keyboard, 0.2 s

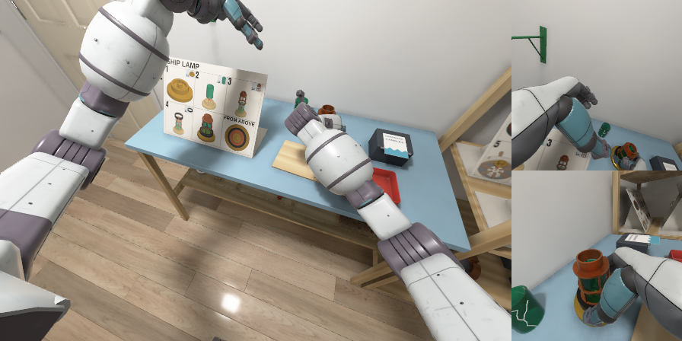R 278 528 648, 8 78 62, 100 -7 -5, 80, tips 23 7 153, 35 107 155, 9 109 155. L 2 194 659, 77 64 2, 3 0 -100, 96, tips 21 1 153, 29 -116 155, 6 -116 155. Base. Camera 570, 0 78 63, 100 0 0

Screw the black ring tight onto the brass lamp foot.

R> r1 w1 thumb -2 -13 0 index 2 7 0 middle 0 7 1
